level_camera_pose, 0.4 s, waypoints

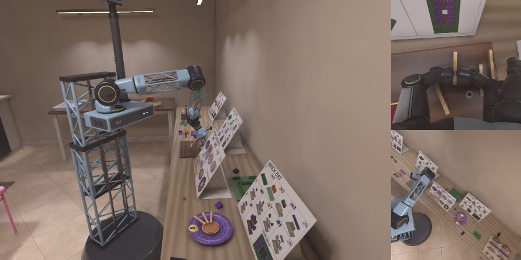R 98 766 1676, 48 86 -17, -16 -10 -98, 2, tips 0 -16 158, 30 115 164, 0 10 160, -30 117 163. Base. Camera 792, -1 34 94, 100 2 0
R524692669548586483484490402002t500500500i500500500m500500500r500500500 B500500500

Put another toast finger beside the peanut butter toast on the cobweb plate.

R525684669548586483484490402000t500502500i500494505m500497499r500492506
